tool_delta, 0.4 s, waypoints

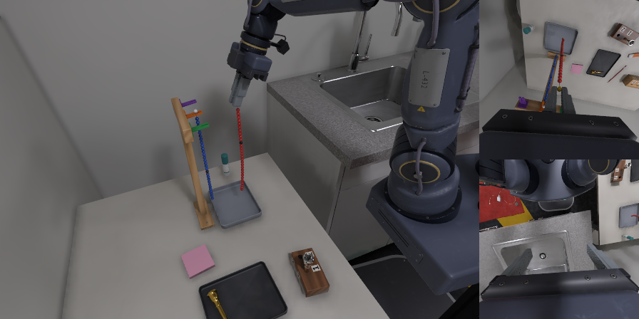R 474 179 734, 0 100 0, -97 0 -24, 110. L -30 314 609, -37 92 -14, 46 6 -88, 8. Camera 717, -4 64 77, 100 7 0

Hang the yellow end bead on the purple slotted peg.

R499501500 L464422518501483513497
